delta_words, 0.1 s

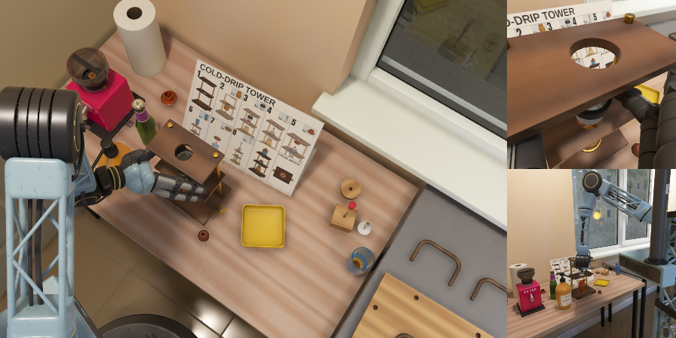R -154 1252 519, 84 37 40, 43 0 -90, 45, tips 0 -36 176, 30 106 172, 0 32 178, -30 99 175. Base. Camera 1505, 3 93 37, 100 -3 0

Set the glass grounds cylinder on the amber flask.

R down 2 near 1 close 15t500512497i500502499m500483495r500500500 B500500500
